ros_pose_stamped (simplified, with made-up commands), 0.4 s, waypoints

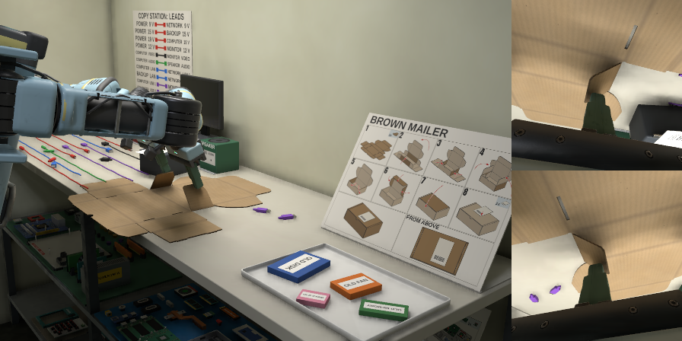R 590 19 64, 37 0 -93, 2 100 0, 0. L 593 193 65, 38 0 -92, 1 100 1, 0. Base. Camera -192 -1213 495, 60 76 -26, 79 -62 1
right_pose: {position: {x: 0.5896, y: 0.0194, z: 0.0642}, orientation: {x: 0.011, y: 0.982, z: 0.000, w: 0.188}}
right_gripper: {position: 0.0000}
left_pose: {position: {x: 0.5925, y: 0.1933, z: 0.0650}, orientation: {x: 0.003, y: 0.981, z: 0.002, w: 0.194}}
left_gripper: {position: 0.0000}
base: {forward: 0.0000, left: 0.0000, turn_left: 0.000}

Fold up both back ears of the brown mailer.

right_pose: {position: {x: 0.5889, y: 0.0396, z: 0.0344}, orientation: {x: 0.011, y: 0.982, z: 0.001, w: 0.188}}
left_pose: {position: {x: 0.5917, y: 0.1732, z: 0.0345}, orientation: {x: 0.003, y: 0.981, z: 0.001, w: 0.194}}
left_gripper: {position: 0.0001}
base: {forward: -0.0001, left: 0.0001, turn_left: 0.000}
